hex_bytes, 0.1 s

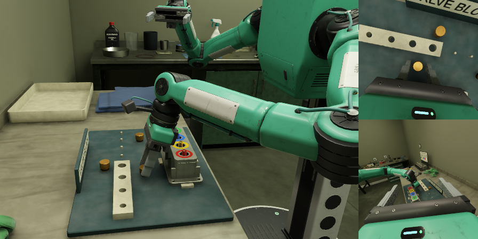R -39 62 1041, -16 13 -98, -99 -1 16, 110. L -71 388 668, -32 95 -7, -20 0 98, 42. Camera 424, 1 36 93, 100 -3 0

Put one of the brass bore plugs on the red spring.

8008008008008008000008067FF801800800800F2C
